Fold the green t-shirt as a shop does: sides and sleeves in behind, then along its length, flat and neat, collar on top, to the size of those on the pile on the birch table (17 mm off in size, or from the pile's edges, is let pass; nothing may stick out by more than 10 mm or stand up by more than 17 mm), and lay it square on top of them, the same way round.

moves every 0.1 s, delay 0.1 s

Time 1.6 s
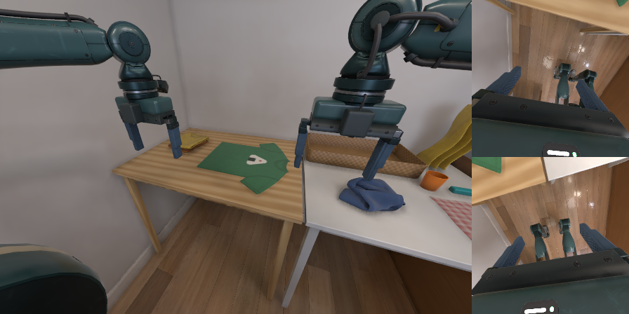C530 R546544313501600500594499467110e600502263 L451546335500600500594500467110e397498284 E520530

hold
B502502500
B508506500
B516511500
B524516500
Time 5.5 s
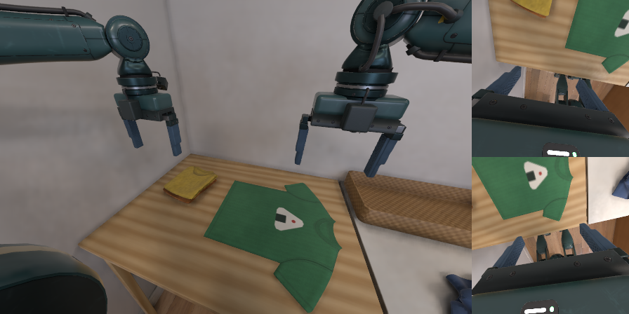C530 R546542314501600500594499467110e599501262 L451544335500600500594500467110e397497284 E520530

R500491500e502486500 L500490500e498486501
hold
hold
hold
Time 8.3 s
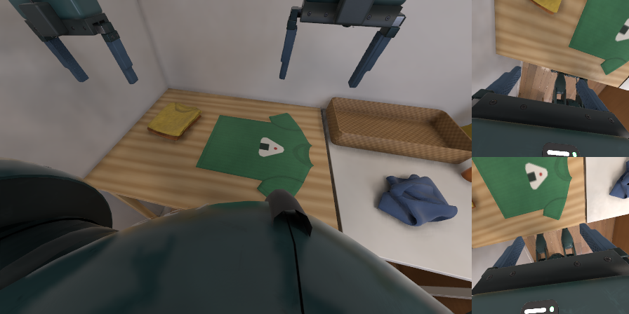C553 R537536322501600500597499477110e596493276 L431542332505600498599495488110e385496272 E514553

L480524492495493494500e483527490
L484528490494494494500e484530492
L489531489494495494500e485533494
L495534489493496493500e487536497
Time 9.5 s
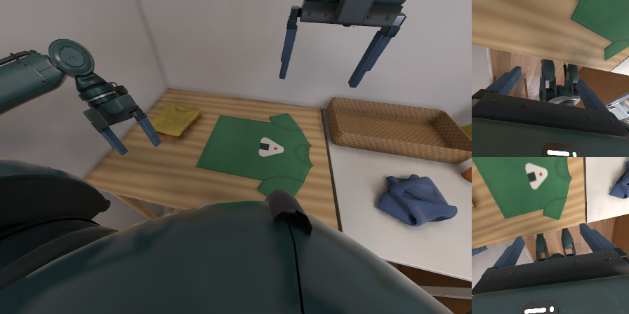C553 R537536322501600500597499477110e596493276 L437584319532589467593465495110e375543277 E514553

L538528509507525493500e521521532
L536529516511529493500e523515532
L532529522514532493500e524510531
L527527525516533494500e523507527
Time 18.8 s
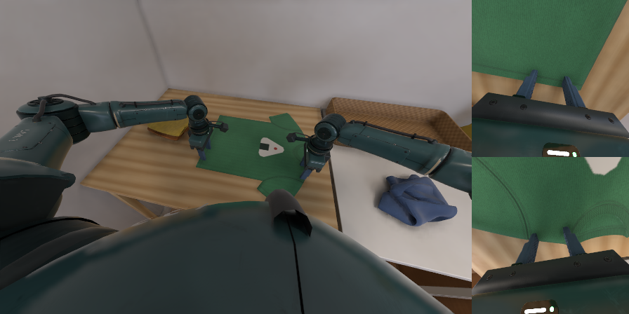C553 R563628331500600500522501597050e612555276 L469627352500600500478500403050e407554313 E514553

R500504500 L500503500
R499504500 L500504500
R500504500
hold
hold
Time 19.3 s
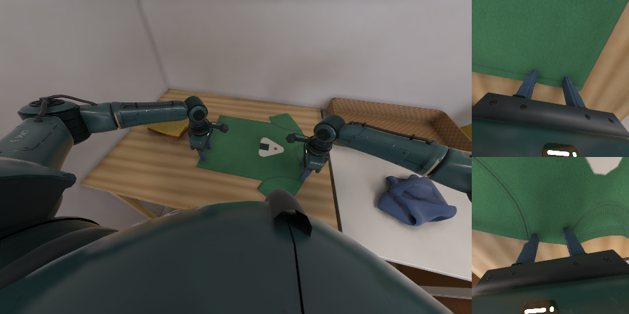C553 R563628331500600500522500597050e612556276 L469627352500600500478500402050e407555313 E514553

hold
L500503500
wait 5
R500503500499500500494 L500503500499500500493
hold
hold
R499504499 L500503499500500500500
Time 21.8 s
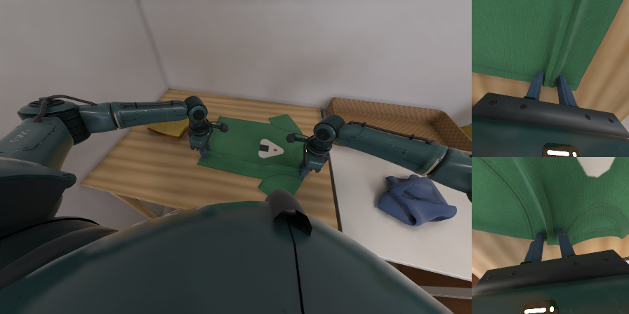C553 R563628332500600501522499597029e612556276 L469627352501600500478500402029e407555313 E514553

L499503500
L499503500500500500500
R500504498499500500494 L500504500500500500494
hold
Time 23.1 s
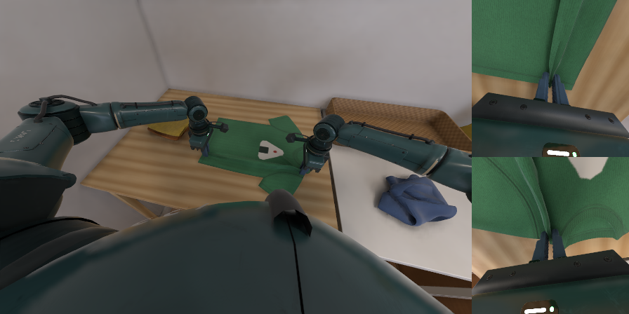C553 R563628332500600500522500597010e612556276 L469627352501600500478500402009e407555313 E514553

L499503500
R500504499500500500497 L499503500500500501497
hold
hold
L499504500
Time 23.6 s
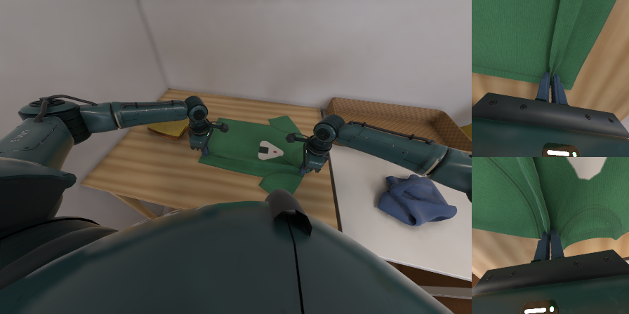C553 R563628332500600501522499597005e612556276 L469627352500600500478500402006e407555313 E514553

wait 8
L499503500
hold
L499504500
hold
hold
hold
hold
hold
hold
hold
L499503500
hold
L499504500
hold
hold
hold
hold
hold
hold
hold
L499503500
hold
L499504500
hold
hold
hold
hold
hold
hold
hold
L499503500
hold
L499504500
hold
hold
hold
hold
hold
hold
hold
L499503500
hold
L499504500
hold
hold
hold
R500502499 L499501500
R501499499 L499498500
R501495500 L500495501
R501492501 L500491502
R501490502 L500489502
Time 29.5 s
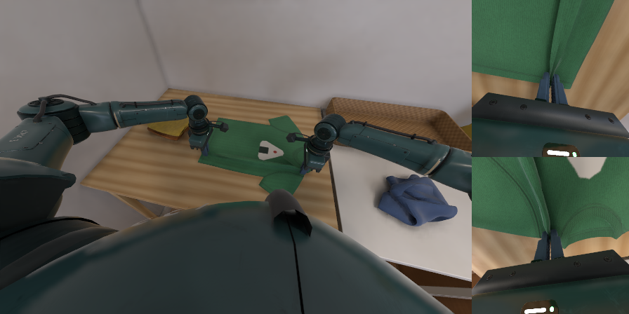C553 R563627331500600500522500597005e612555276 L469626352500600500478500402006e407555313 E514553

R501489502499499500500 L500489502
R501488502 L500489503
R500487502 L500488503
R501487503 L500486503
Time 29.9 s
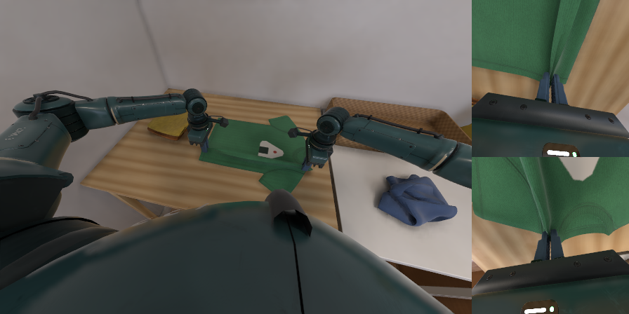C553 R563622332500600499522501598005e612553276 L469621353500600500478500402006e407553313 E514553

R501486504 L501486504
R501486504 L501486504
R501485504 L501485504
R502484505 L501484505
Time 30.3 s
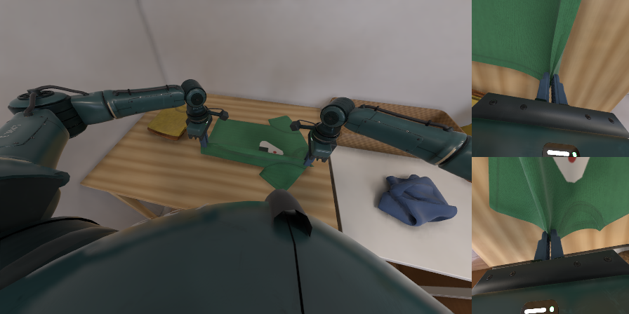C553 R564616333500600499522501598005e612551277 L469615354500600500478500402006e407551314 E514553

R502484505 L501484506
R501485505 L501484506
R501484506 L501485506
R502484507 L501485507
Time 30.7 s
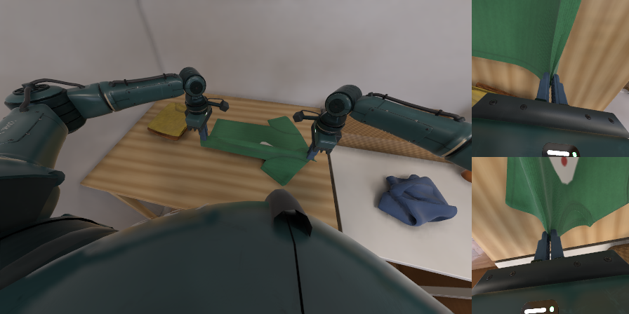C553 R564609336500600499522501598005e612548278 L470608356500600500478500402006e407548315 E514553

R502485507 L502484507
R502485507 L502485508
R502485508 L502485508
R502485508 L501485508
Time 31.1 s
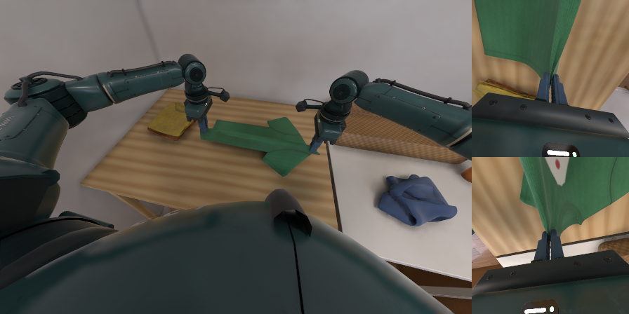C553 R565602339500600499522501598005e611545279 L470601360500600500478500402006e409546316 E514553

R502486508e497490504 L501486508
R502487508 L502487509
R502487509 L502488509
R502488508 L502488508
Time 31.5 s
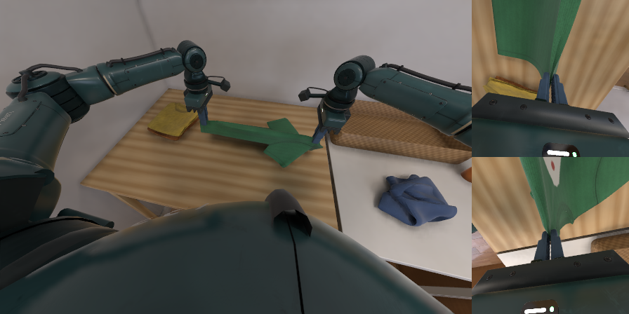C553 R566596342500600499522501598005e610541281 L471595363500600500478500402006e411543318 E514553

R502488507 L502488507
R502490507 L502490507e505492503
R502491507 L501491507
R502492507 L501492507
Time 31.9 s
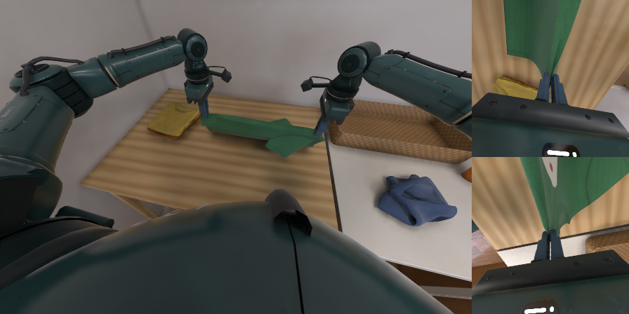C553 R567591346500600499522501598005e608539283 L472589366500600500478500403006e414541319 E514553

R501492506 L501493505
R501494505 L501493505
R501495504 L501494505
R501497502
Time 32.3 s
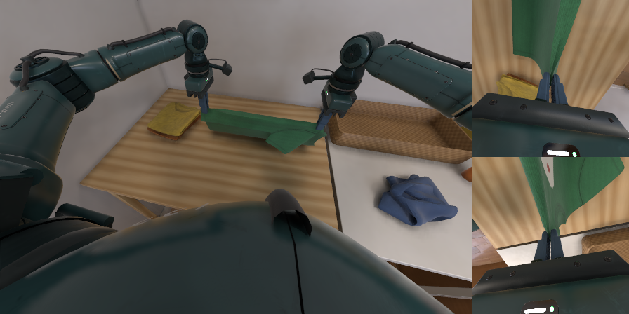C553 R567587348500600499522501598005e606537284 L472586369500600500478500402006e416539320 E514553

hold
hold
hold
L500500500
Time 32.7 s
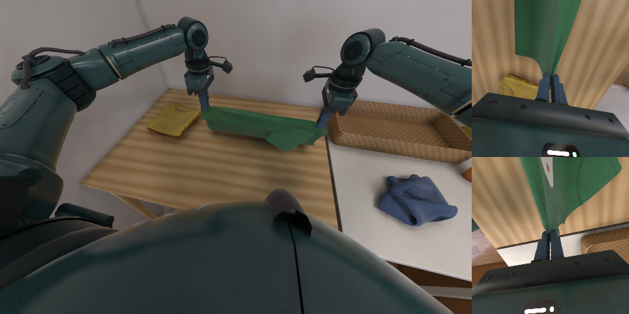C553 R567587349500600499522501598005e606537285 L473585370500600500478500402006e416538321 E514553

hold
hold
R501500500
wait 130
R500502499501500500500 L500502500501500500500
R500504498503500500500 L500504499502500499500
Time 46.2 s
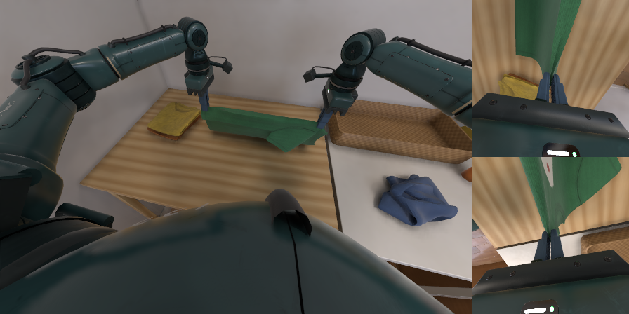C553 R567587349500600499522501598005e606537285 L473585370500600500478500402006e416538321 E514553

R500506498504500499500 L500506499503500499500
R499506498504500499500 L500506499504500499500
R499506497504500499500 L500506498504500499500
R499506497504500499500 L499506497504500499500
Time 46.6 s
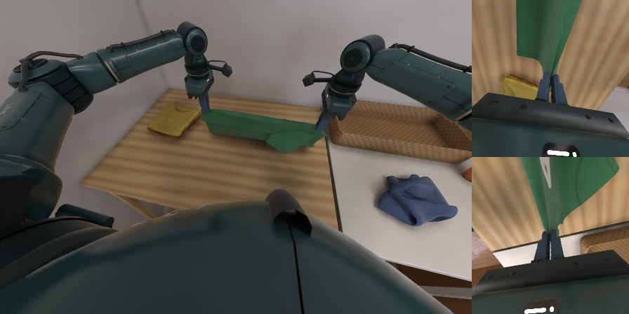C553 R567589348501600504522496598005e608538283 L473588369501600504478504403006e414540320 E514553

R499507497504500499500 L499507497504500499500
R500507496504500499500 L499507497505500499500
R500507495504501499500 L499507496505500499500
R499507494505500499500 L499507495504500499500
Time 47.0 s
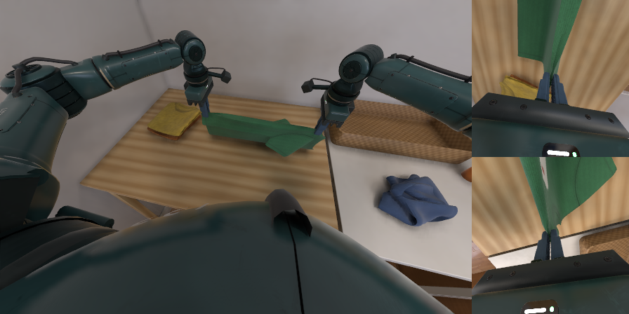C553 R567592347502599510522489597005e611540280 L472591368503599511478511403006e411541318 E514553

R498507493505500499500 L498507494504500499500
R498506492505500499500e506500494 L498506492505500499500
R498506491505500499500e507498493 L498506491505500499500
R498507491505500499500e507502492 L497507490505500498500
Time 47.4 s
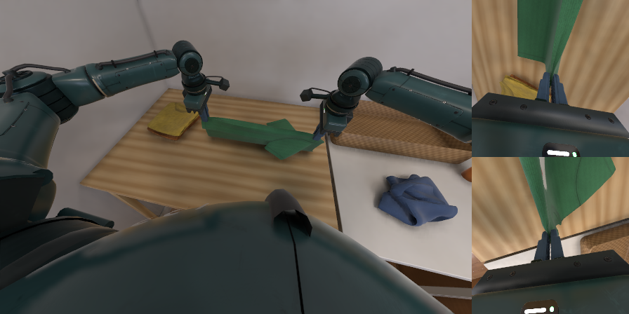C553 R566595344504598518522482596005e614541277 L472594365504598518478518404006e406543315 E514553

R498507491505500498500 L497507490505500498500
R497507490505500498500 L498507490505500499500
R498509490505500499500 L498509490505500499500
R498509491505500499500 L498509490505500499500
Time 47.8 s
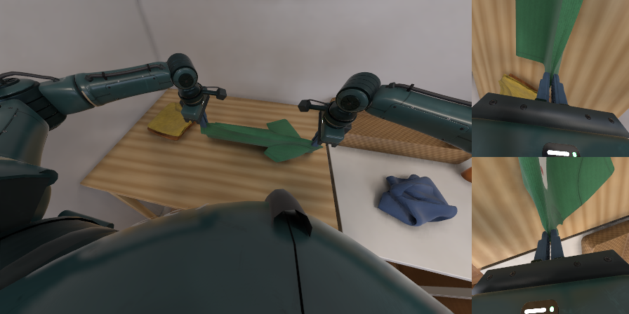C553 R565598340506597525521474594005e617542274 L471596362506597525479525406006e401544311 E514553

R498509491505500499500 L498509490505500499500
R498510491505500499500 L498509491505500498500
R498510491505500499500 L498510491505500498500
R498510490505500498500 L497510491506500499490
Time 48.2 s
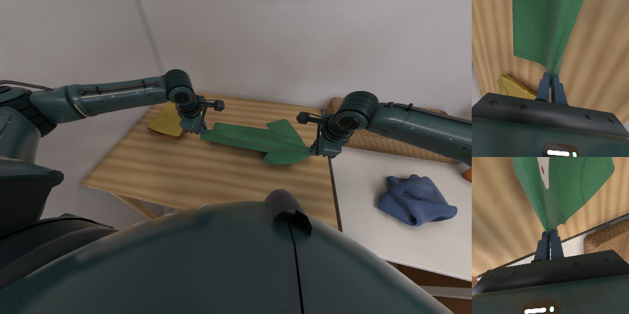C553 R564602336507594533521466592005e620545270 L470601357508594533479534408006e397546308 E514553

R498510490505500498500 L498510490506500499500
R498509492505500499500 L498509491505500499500
R499506495 L499506495
R500502498501500500500
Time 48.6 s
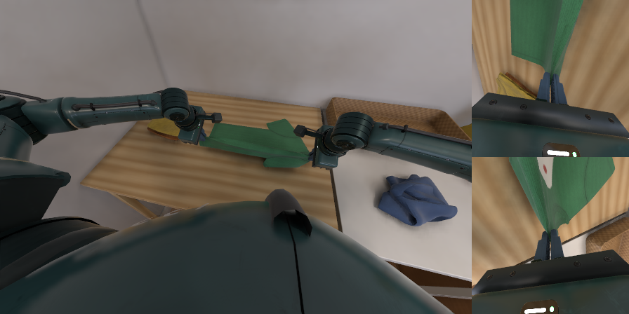C553 R563606332509591541520458589005e621548267 L469605353509591541480542411005e394548304 E514553

R500500500 L499500500500500500500
hold
hold
L500500500
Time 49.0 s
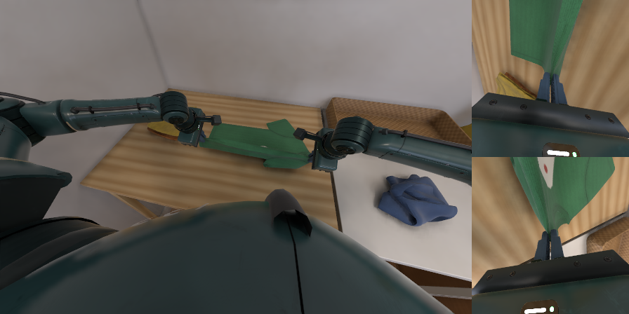C553 R563607331509591541520458588005e621548267 L469606353510591541480543412005e393548304 E514553

hold
R500500500
R499501498501500499500 L500501498501500500500
R499502496 L499502496
R499503494502500499500 L498502494502500499500
R499503494 L498502494502500499500
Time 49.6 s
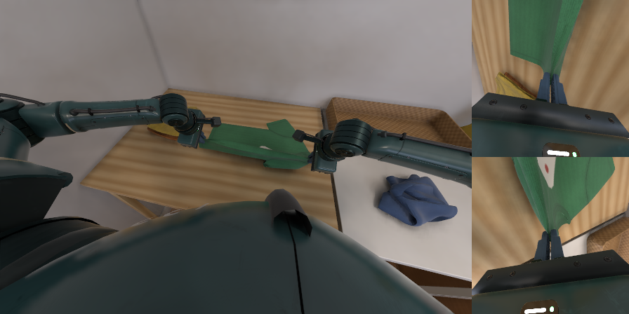C553 R563607330509590543520456588005e621548267 L469606351510590542480544412005e393548303 E514553

R498504493502500500500 L498503493502500500500
R499504492502500499500 L498504492502500500500
R499504491503500499500 L497505491503500499500
R498505491503500499500 L497505491503500499500
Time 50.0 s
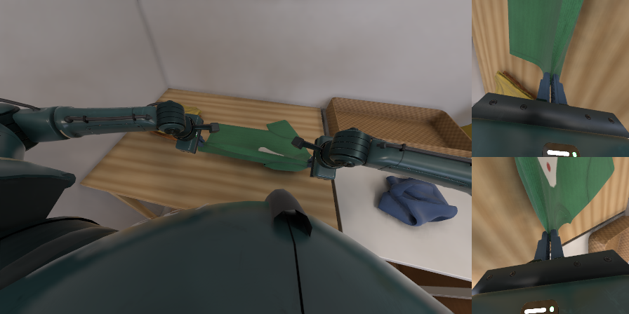C553 R562609327510588546519453586005e622550265 L468608348510589545481547414005e391549301 E514553

R498506490503501499500 L498506491503500500500
R498507490503501499500 L498506490503500500500
R498507490502500499500 L497506489503500499500
R498507490502500499500 L497507489503500499500
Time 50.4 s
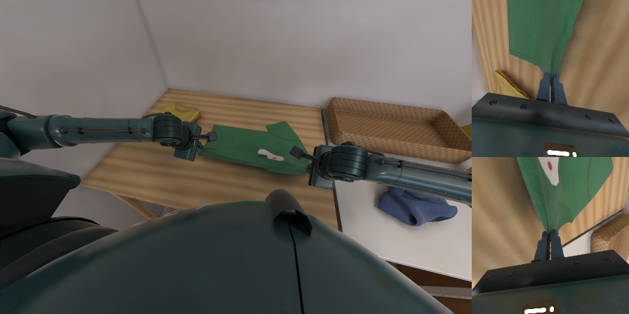C553 R561612322512586550519449584005e623552263 L467610344511586550481551416005e389550299 E514553

R497507490503500499500 L498508490
R497509490 L497508490502500500500
R498510490502500499500 L497509490503500499500
R499509490503500499500e500504498 L497510490e497501495
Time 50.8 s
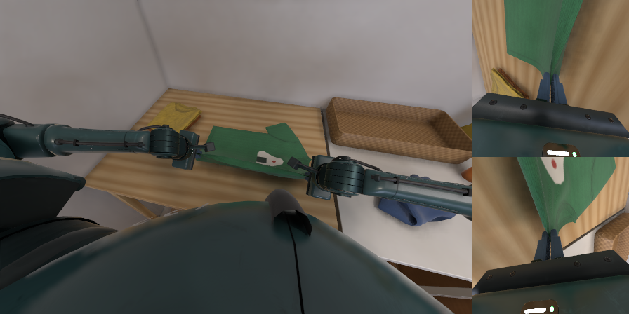C553 R560615318512584552519446582005e623555262 L466614339512584553481554418005e387552296 E514553

R498509490 L498509490502500500500e497500498
R498508491502500500500 L498508490502500500500
R498508490502500499500 L497508491502500499500
R498507490 L497507490502500499500
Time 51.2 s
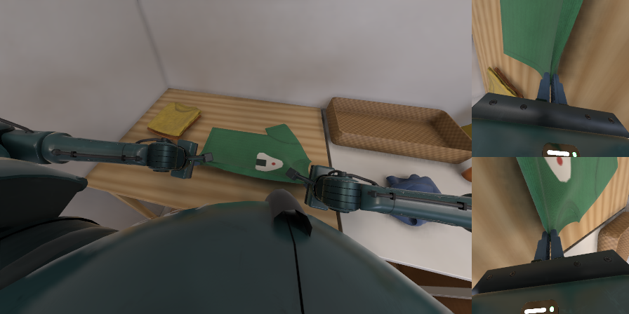C553 R560619314513582555518443580005e623557261 L465618335512582555482557420005e386552294 E514553

R497506491501500500500 L498506490
R498506492501500500500 L498506491
R499506492 L498505492501500500500
R498505492 L498505492
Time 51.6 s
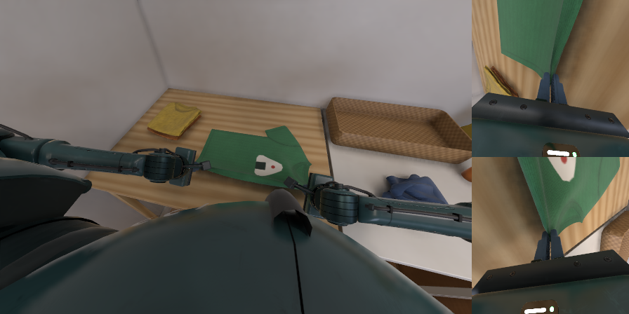C553 R559622310513581557518442579005e623560260 L464620331513581557482558421005e385554293 E514553

R498504492 L498504493
R498503493501500500500 L498503494
R499503495 L498503494
R500503496 L499503495501500500500
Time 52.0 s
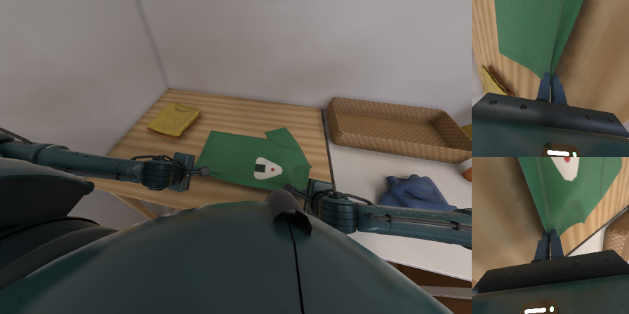C553 R558623307513581557518441579005e622562259 L463622328513581557482559421005e385554291 E514553

R500501497
hold
R500500500
hold
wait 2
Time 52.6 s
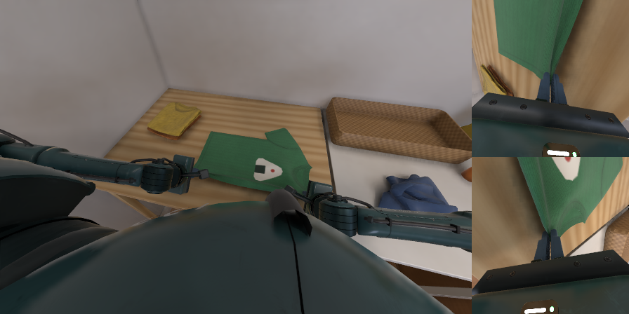C553 R558624306513581557518441579005e622562258 L463623327513581558482559421005e384555291 E514553

R500500500500500499519 L500500500500500500519
hold
R500500500500500500500
hold
hold
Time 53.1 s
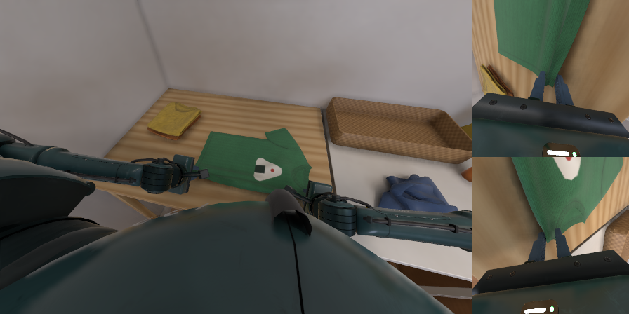C553 R558624306514581557518441579023e622563258 L463623327513581558482559421024e384555291 E514553

R499499498499500500500 L499498498499500500500
R499498496 L499497496
R499496495499500501500 L499496495498500501500
R499496495498500501503 L499496495498500501503
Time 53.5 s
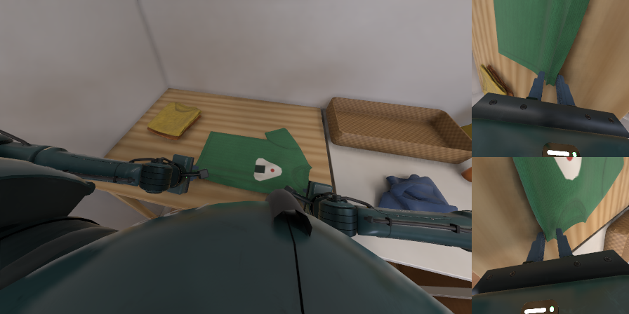C553 R557624305514581557518442579024e622562258 L463622326513581557482559421024e384554290 E514553

R499495496497500500500 L499495496498500501500
R499495496497500500500 L499495496497500500500
R499494496497500501500 L499494497497500500500
R499493497497500501500 L499493498497500501500
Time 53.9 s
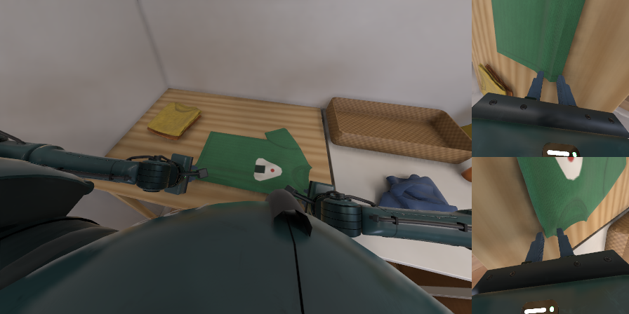C553 R557621303513583554518445581027e623561258 L462620324512583554482555419027e383553290 E514553

R499492499497500501500 L500492499497500501500
R500491500496499501506 L500492500496500501506
R500490501495500501500 L500490501494500501500
R500488503494500502513 L501488503493500502510
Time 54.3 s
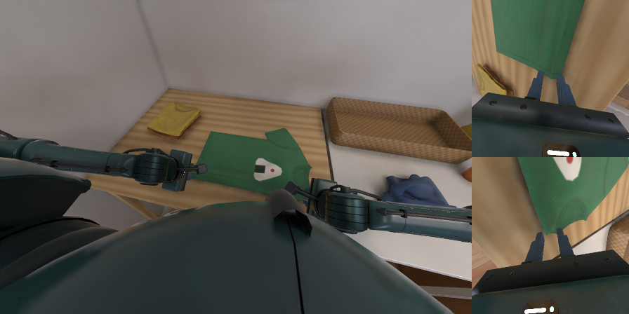C553 R557618302511586549519449584027e624559259 L462617324511586550481551416029e383551290 E514553

R501486507492500502500 L502486508493500502500
R503484511491500502506 L502485511492500502507
R504485514491500502500e500481508 L503485514491500502500
R504487516491500502504e499485508 L504487516491500502504
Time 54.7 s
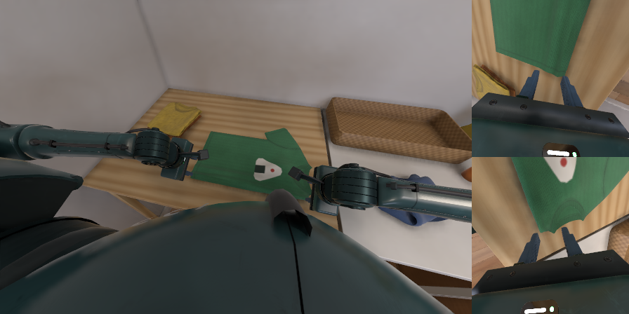C553 R558612305509592539520460589046e624553261 L463611326509591539480540411046e384548293 E514553

R503491518492500502500e498490508 L505492518492500502500
R503495518493500502500 L504496517492500502500
R504498518494500502500 L504499518493500502500
R504500519494500502500 L504500518494500502500
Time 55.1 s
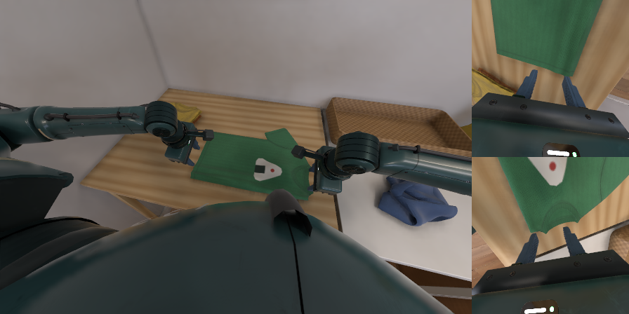C553 R559608312507596527521472594050e623548264 L464607334507596527479528406050e389547299 E514553

R504501520494500502500 L505501519495500502500
R504501522495500501500 L504502520495500501500
R504502523495500501500 L504502521495500501500
R504503523495500501500 L504503521495500501500
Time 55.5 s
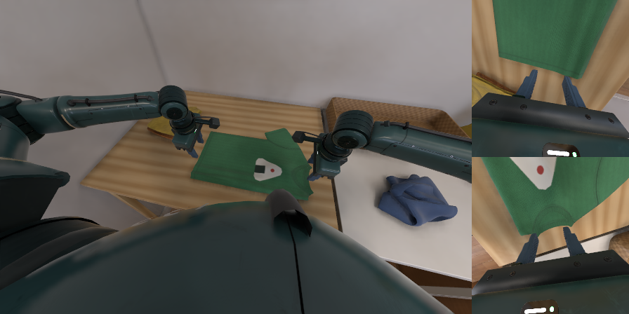C553 R561608321505598518521481596050e620548268 L466607342504598518478519404050e394547305 E514553

R504504522495500502500 L504504521495500501500
R504504522495500502500 L504505521495500501500e515499512
R503505523496501501500 L504505520496500502500
R503506522497500501500 L504506520497500502500
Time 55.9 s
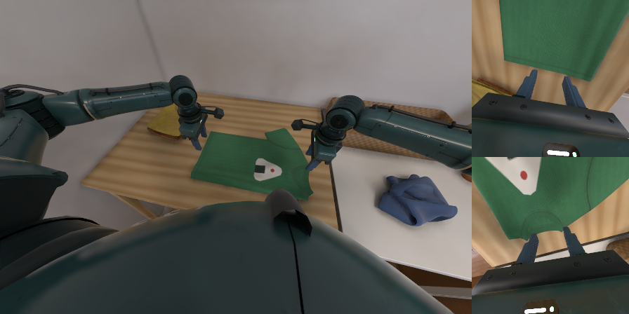C553 R562610331502599510521490597050e616548274 L468609351503599510478510403050e400548310 E514553

R503506520497500501500 L504507519497499501500
R504506520497500501500 L503507518497499501500
R503506518497500500500 L503506516497500501500
R502507517497500500500 L503506515497500500500
